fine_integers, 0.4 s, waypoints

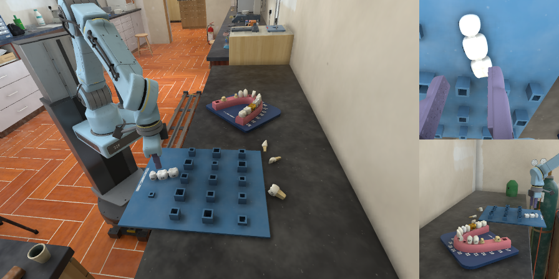R 591 -103 86, 0 1 -100, -77 64 0, 41. Camera 1017 -368 491, -51 61 -61, 79 61 -6
59053,-10283,8623,-13395,28391,75,4101

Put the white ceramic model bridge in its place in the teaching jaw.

59058,-10185,6905,-13396,28349,26,4101
